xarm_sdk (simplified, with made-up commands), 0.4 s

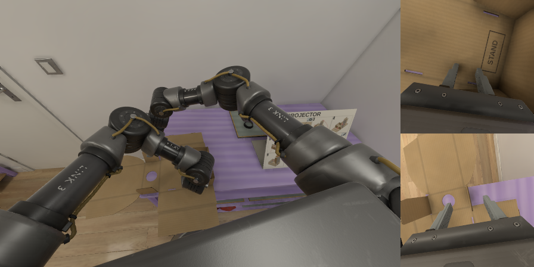R 540 123 130, 5 40 -91, 99 -13 0, 72. L 374 -56 18, 38 -4 -93, -12 -99 0, 40. Base. Head -15 50. Camera 123 -19 672, 62 -17 -76, -26 -97 0
right.set_servo_cartesian([539.9, 122.6, 129.7, -180.0, -24.0, 82.8])
right.set_gripper_position(555)
left.set_servo_cartesian([373.8, -56.1, 17.6, 179.9, -22.2, -6.6])
left.set_gripper_position(311)
base.move(0.0, 0.0, 0.0)
head.move(-14.9, 49.9)

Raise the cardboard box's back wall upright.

right.set_servo_cartesian([542.9, 156.3, 90.9, -180.3, -26.0, 82.9])
left.set_servo_cartesian([374.0, -56.2, 9.7, 180.0, -21.9, -6.6])
left.set_gripper_position(312)
